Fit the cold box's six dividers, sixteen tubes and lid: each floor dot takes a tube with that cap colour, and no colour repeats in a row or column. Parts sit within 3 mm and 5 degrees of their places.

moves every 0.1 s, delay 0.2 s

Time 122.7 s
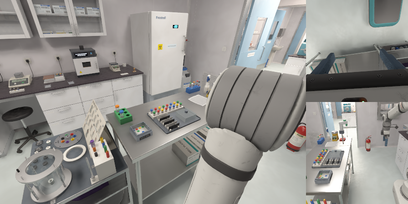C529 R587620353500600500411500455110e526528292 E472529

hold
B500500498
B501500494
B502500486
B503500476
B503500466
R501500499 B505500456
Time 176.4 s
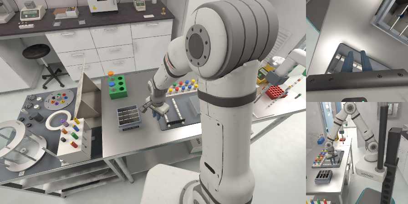C551 R502662350499600499431500573018e521528299 E513551

R526501497500519499500
R526501498500519500500
R526500498501519500500
R524500498500518500500
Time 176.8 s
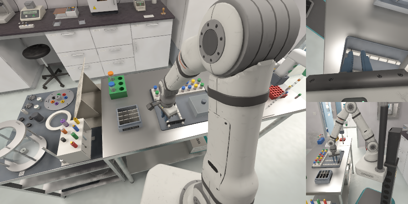C551 R513663349500600499453501588018e526527298 E513551

R519500498500514500500
R513501499500510500500
R508501499500506499500
hold
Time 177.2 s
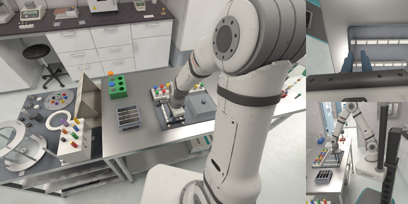C551 R521663348499600499473500596018e530527298 E513551

R501500500
hold
hold
R500506500
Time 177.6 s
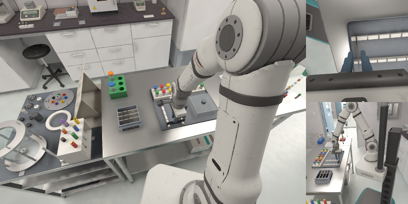C551 R523663348500600499478501598018e530527297 E513551

R500513500501501500500
R500518501
R500517501
R500513500
R500508500500500500482
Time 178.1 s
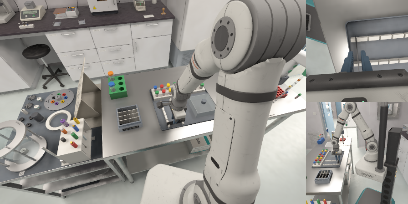C551 R523668348500600500479500598018e529529303 E513551

R500504500
R500502500
hold
hold
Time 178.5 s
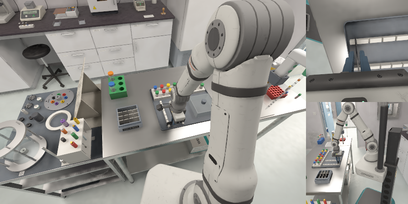C551 R523672348500600500479500598004e529531305 E513551

hold
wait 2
R500496500
R500490500
R500481500
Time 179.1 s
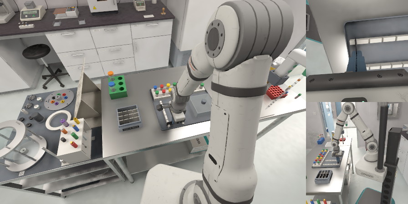C551 R523672348500600500479500598001e529531305 E513551

R499475500500499500500
R492472501500493500500
R485473501500487500500
R479482502500483500500
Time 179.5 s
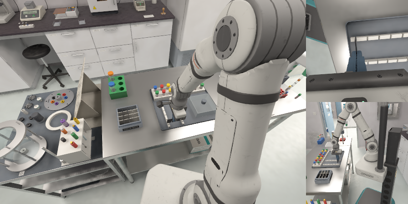C551 R523664348500600500478500597001e530527299 E513551

R477492503500482500500
R476498504500481500500
R476499503500480500500
R477499502500480500500
